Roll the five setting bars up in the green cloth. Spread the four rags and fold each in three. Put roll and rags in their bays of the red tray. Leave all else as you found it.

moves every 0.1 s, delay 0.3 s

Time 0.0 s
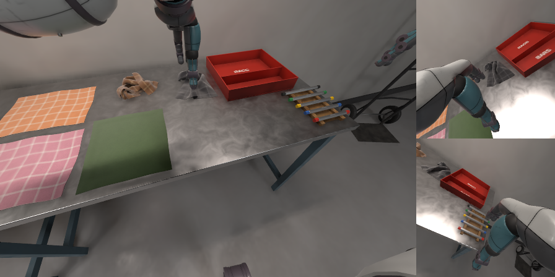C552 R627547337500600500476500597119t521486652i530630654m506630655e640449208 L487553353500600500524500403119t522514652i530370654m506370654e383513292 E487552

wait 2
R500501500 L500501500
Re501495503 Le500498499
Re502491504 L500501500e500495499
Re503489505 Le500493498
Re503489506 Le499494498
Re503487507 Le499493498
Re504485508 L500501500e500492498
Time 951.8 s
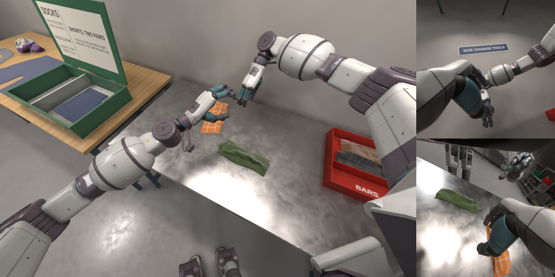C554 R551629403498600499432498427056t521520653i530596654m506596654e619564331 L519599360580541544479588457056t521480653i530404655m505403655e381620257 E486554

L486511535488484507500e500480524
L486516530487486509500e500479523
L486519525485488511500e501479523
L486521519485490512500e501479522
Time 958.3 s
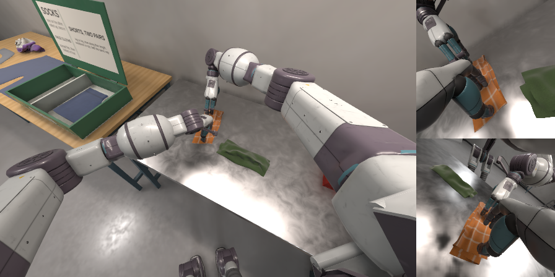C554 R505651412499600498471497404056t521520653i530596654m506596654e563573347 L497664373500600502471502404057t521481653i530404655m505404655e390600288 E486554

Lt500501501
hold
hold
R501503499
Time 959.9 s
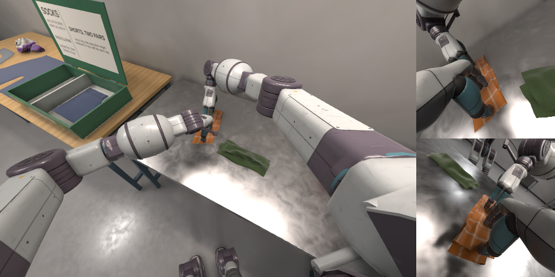C554 R503664410499600498471498404056t522520653i530596654m506596654e556579346 L497664373500600502471502404057t521480653i530404655m505404655e390600288 E486555

R500505499t499502500i500498500m500498500 L500503502t501499500i500502500m500502500
R500505498t500505500i500497500 L500503503t501495499i500504499
R500505498t501517498i500490499m500495499 L501503503t501483498i500511498m500506499
R500505498t502529494i500483497m500491498 L501503503t502471494i500518496m500509497
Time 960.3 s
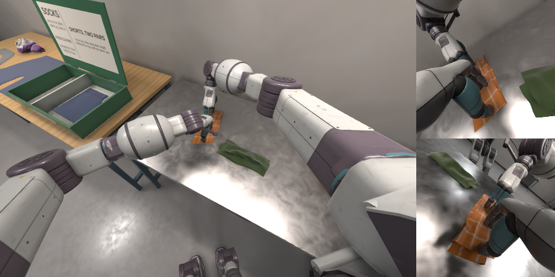C554 R503664411499600499471499404056t522520653i530596654m506596654e556579346 L497664373500600502471502404057t521481653i530404655m505404655e390600288 E486554

R499505497t503533492i500480496m500489498 L501502504t502468492i500520496m501512497
R499504497t502525493i500483496m500489498 L500502504t502475493i500517496m501511498
R500503498i500488497m500491499 L501500503501500500500t501488497i500511498m500509499
R500502498t500503500i500494499m500494500 L501500503t500498501i500505500m500506500
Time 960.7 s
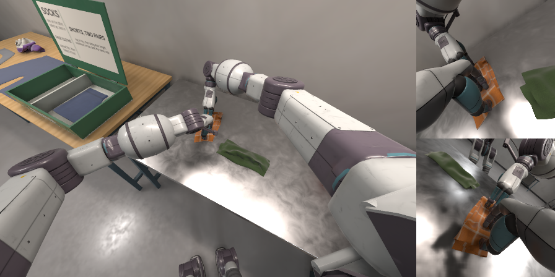C554 R503664409499600499471499404027t523539650i530584653m506589653e558579346 L498664374500600502471502404026t522461650i530418652m506411653e391600288 E486554

R499502497t499498502i500497500 Lt499503503i500503501m500503501
R499502497499500500500t499496503i500498501m500498501 L500501503t499505503i500501501
R500502497t499494503i500500501m500499501 L501501503501500499500t499506503i500500501m500501501
R499502497499500500500 L501501503t499505502i500499501m500501501
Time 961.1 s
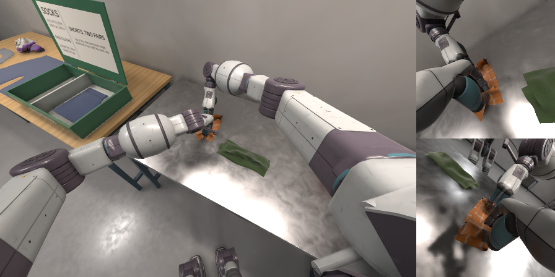C554 R503664408499600498471498404004t524553647i530575651m506579652e559580345 L498664375500600503471503404003t523447647i530427651m506422652e391600288 E486554

R499502497499500500500t499495502i500501501m500500501 L501501502501500500500t499506502i500497501m500500501
R499503497t499497502m500500501 L501501503501500500500t499510503i500495502m500498502
R499503497498500500500t500504499i500497499m500498500 L500501503i500495502m500500501
R499503497498500501500t501509497i500493498m500496499 L500501503502500499500t500506502i500498501m500500501
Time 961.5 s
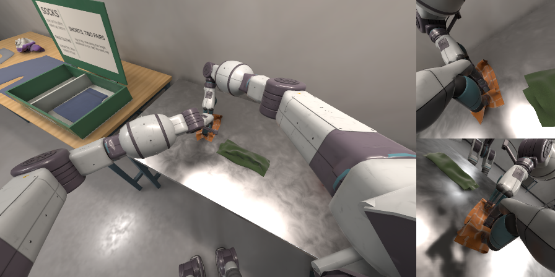C554 R502664407499600497471497404007t523548650i530574652m506577652e559580345 L498664376501600504471504404007t522453650i530428653m506423653e391601288 E486554

R499503497498500501500t502518493i499488496m500493498 L500502502i500499500
R499503498498500501500t502518493i499487496m500493498 L500503502502500500500t501492498i500506498m500502499
R499503498497500500500t502520492i499486495m500493498 L500503502502500500500t502481494i499513496m500506497
R500502499497500500500t502521492i500485495m500494498 L500503501502500499500t503471489i499519493m500510496
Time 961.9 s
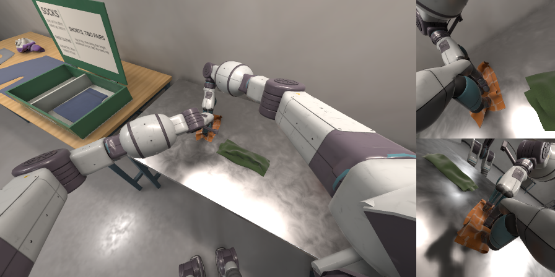C554 R502664406498600495471495404005t523549650i530572652m506575653e559581345 L499664378501600505471505404016t521459652i530423655m506422654e392601289 E486554

R500503500497500501500m500493498 L499502501503500499500i499515494
R500503500497500501500t503522491i500484494 L499500500503500499500t503480491i500514494
R500503500496499501500i499483494m501492498 L500500499503500499500t503480491i500515494m500504499
R500503500496499501500t503523490m501492497 L500501500503500499500t503479491i500516494
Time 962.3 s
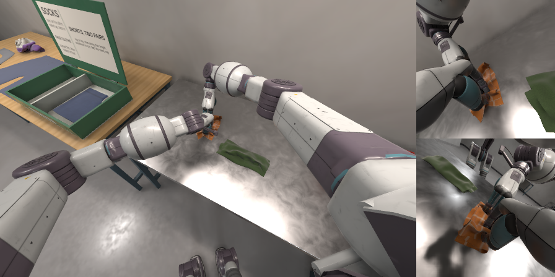C554 R502664405497600492471491405001t522550650i529572653m506572652e557581345 L499664378502600508471509405000t522448650i529430652m506429652e392602288 E486554

R500503500i500482493 L500501500502500499500m500504499
Rm500492497 Lt503479491i500517494m500504499
Rt503524490i500482493 Lt503478491m500505498
Li499518493
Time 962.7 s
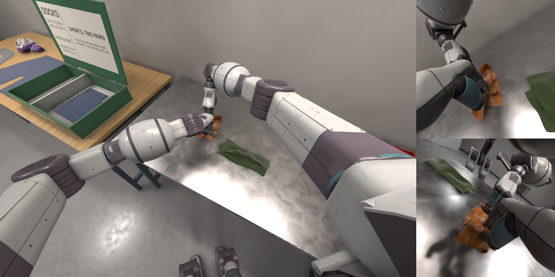C554 R502664405496599487472486405001t522550650i529571653m506571653e551581345 L499664378503599513471513405000t522447650i530430653m506431652e391604286 E486554

Lm500505498
Rt503525490i500481493m501492497 Lt503478490i498519492m501506498
L500502501t503477490
Rm500491496 L500503502
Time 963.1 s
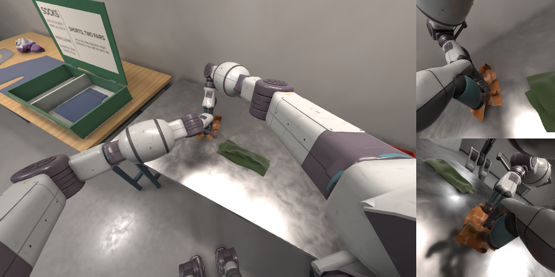C554 R502664405496599487472486405001t522550651i529571654m506571653e551581345 L499664378504599513471513405000t522447650i530430653m506432652e390604285 E486554

Rt502526489i498480492m500490496
hold
hold
Li500520492
Ri501479492
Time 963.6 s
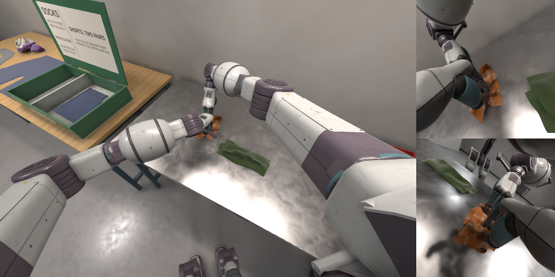C554 R502664406496599487472487405000t523550651i530571654m506570654e551581345 L499664378504599513471514405000t521446650i529430654m506432652e391604285 E486554

Lm500506497
Rt503527488
Ri498479491m501490496 Lt503476489
hold
R501503500 L500501501e499497501
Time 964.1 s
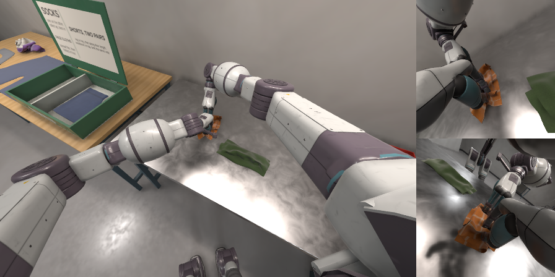C554 R502664405496599487472486405000t523550652i531571655m506570654e551581345 L499664378504599513471514405000t522447650i531431654m506432652e391604286 E486554

R500501501 L500499500e498496502
R500497501 L500496500
R500494501 L500493500m500507497
R500490501 L499489500
R500488500 L499488499
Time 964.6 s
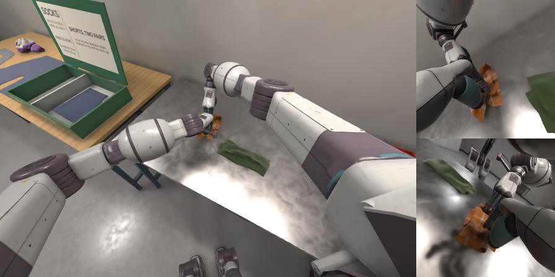C554 R502664405496599487472486405000t522550652i528571654m507570654e551581345 L499664378504599513471514405000t522447650i531431654m506432652e390603286 E486554

R500487499 L499487498
R500484499 L500484498
R500481498e515490503 L500481497
R500477496e517489503 L500478497
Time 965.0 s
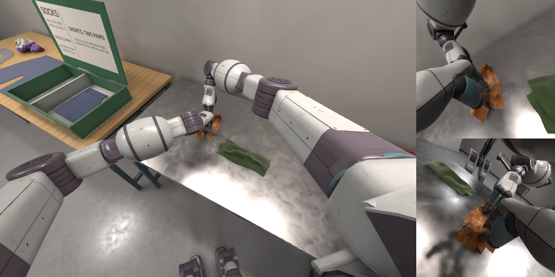C554 R502660405496599487472486405000t522550652i528571654m507569654e554580345 L499660378504599513471513405000t522446650i531431654m506433652e389601286 E486554

R501476496e517490502 L500476496
R500477495e515492501 L500476495
R500480496 L499481495
R500484497 L500484498
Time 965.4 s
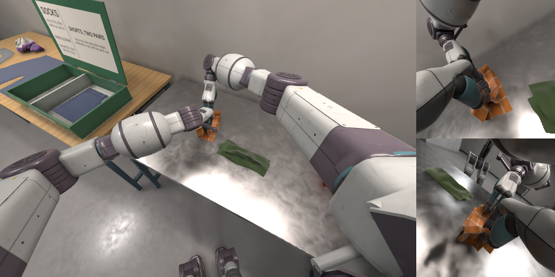C554 R502652405496599487472487405000t522550652i528571654m507569654e560576346 L498652377504599513471514405000t522446650i531431654m506433652e388598287 E486555

R500491498 L500491498
L500497499500500500500
R500500500 L500500500
hold
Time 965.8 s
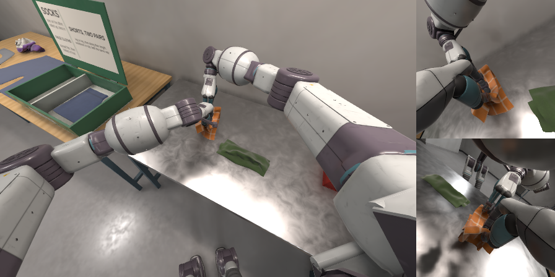C554 R502643403496599487472487405000t522550652i528571654m507569654e566573347 L498643375504599513471514405000t522446650i531431654m506433652e386595288 E486554

hold
hold
hold
L500500499
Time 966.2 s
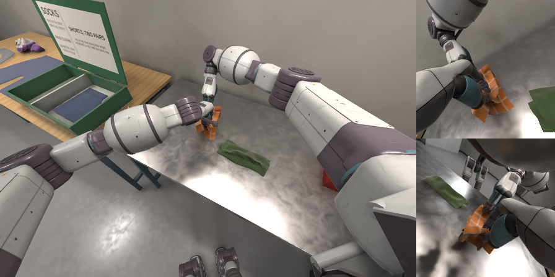C554 R502642403496599487472486405000t522550652i528571654m507569654e566573347 L498642375504599513471514405000t522446650i531431654m506433652e386595288 E486554

hold
hold
L500500500
hold
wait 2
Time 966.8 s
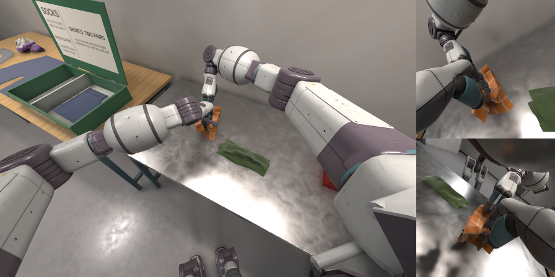C554 R502642403496599487472486405000t522550652i528571654m507569654e566573347 L498642375504599513471514405000t522446650i531431654m506433652e386595288 E486554

hold
hold
hold
hold
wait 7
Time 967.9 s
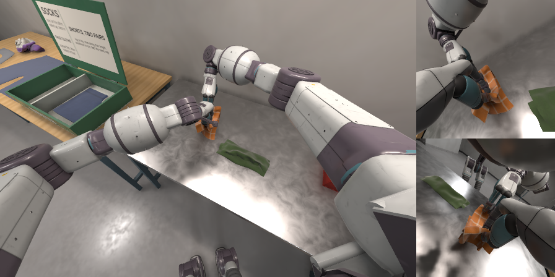C554 R502642403496599487472486405000t522550652i528571654m507569654e566573347 L498642375504599513471514405000t522446650i531431654m506433652e386595288 E486554

hold
hold
hold
hold
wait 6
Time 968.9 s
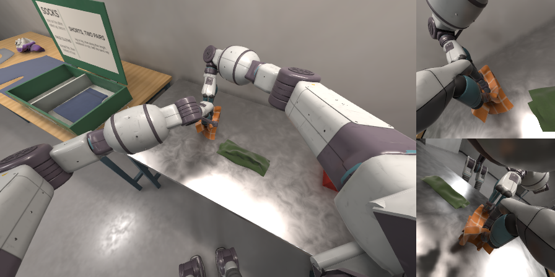C554 R502642403496599487472486405000t522550652i528571654m507569654e566573347 L498642375504599513471514405000t522446650i531431654m506433652e386595288 E486554

hold
hold
hold
hold
